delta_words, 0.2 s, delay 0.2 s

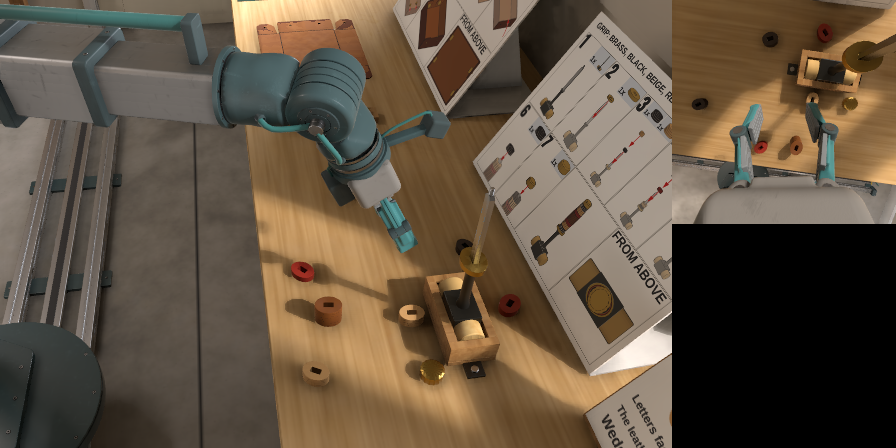R 85 574 574, 38 91 14, 34 -1 -94, 56. Camera 703, 1 71 70, 100 -2 0

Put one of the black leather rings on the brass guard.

R left 42 down 48 away 126 ccw 21
